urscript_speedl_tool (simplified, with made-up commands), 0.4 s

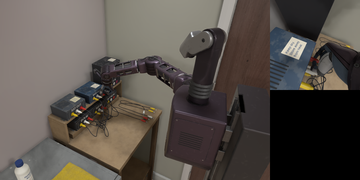R -185 661 1029, -49 86 -12, 53 40 75, 1, tips 13 29 91, 15 48 92, 6 38 53, -9 36 47, -18 36 43. Base. Camera 1619, 1 51 86, 100 -3 0

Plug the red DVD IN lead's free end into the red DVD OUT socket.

speedl(in_tool([-0.001, 0.000, -0.006, 0.01, -0.02, -0.02]), a=5)
rq_move(214)
set_thumb([0.003, -0.019, 0.000])
set_index([-0.003, 0.022, -0.001])
set_middle([0.000, -0.001, 0.013])
set_ring([0.000, -0.005, 0.013])
set_little([0.001, -0.002, 0.004])
set_base([0.000, 0.000, 0.000])
